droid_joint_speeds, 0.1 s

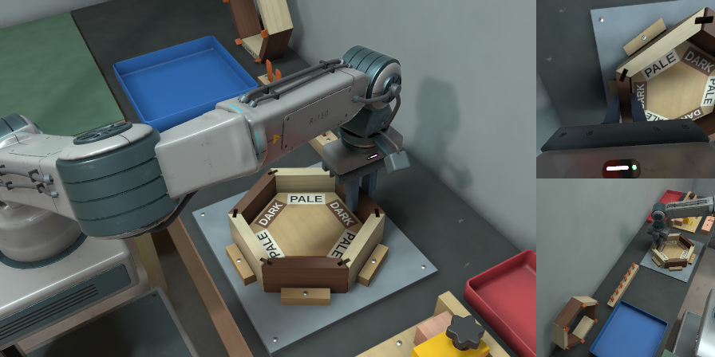R joints -102 -65 -97 96 -66 81 -72, 513 -280 46, 0 0 -100, -100 6 0, 17. Torso joints 398. Camera 117 -742 654, 34 65 -68, 86 -51 -7

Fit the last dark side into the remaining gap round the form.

[0.00, -0.01, 0.00, -0.01, 0.01, 0.00, -0.01, 0.69, 0.000]
